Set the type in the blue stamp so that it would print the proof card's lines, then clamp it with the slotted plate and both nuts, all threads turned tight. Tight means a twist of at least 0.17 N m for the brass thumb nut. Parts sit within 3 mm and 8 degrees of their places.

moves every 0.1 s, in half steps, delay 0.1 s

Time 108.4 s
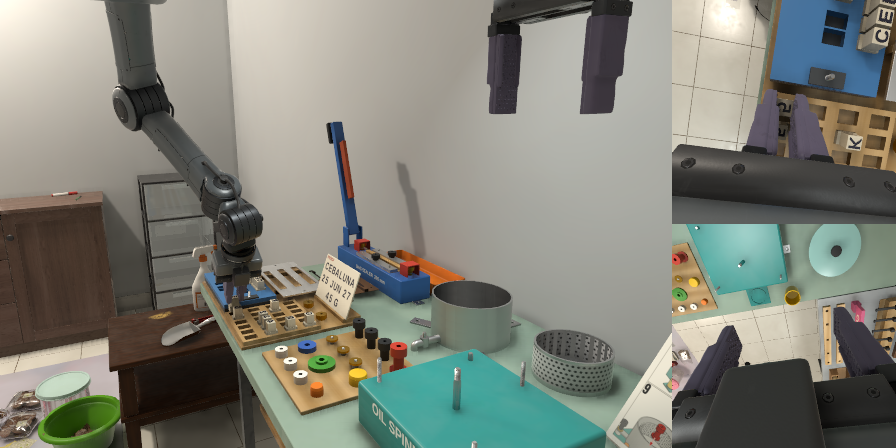C513 R550503363500600500543500410094e519388312 L443600502479587545590500543016e397496518

L499460525
L498474547
L496488566
L497496574
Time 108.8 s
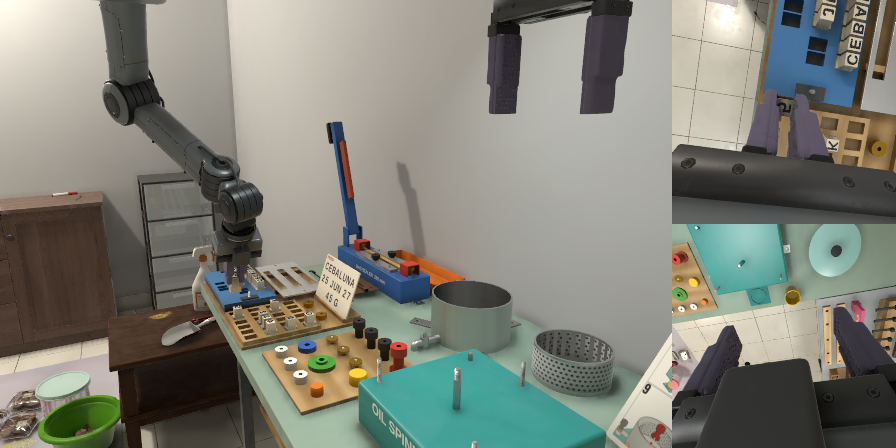C513 R550503363500600500543500410094e519388312 L443592508479587544591500543016e391492521

L497502574
L498506566
L497512554
L498524539
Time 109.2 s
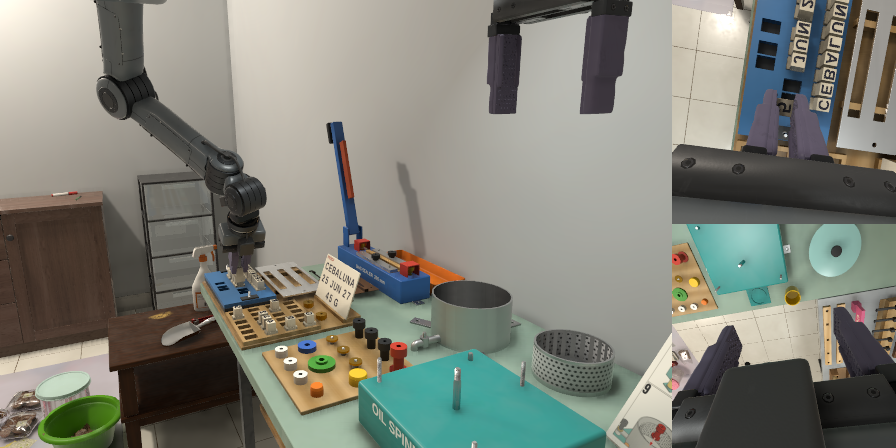C513 R550503363500600500543500410094e519388312 L442592524479587545590500543016e387489524

L501530526502500500500
L501528512
L501522506
L500512502
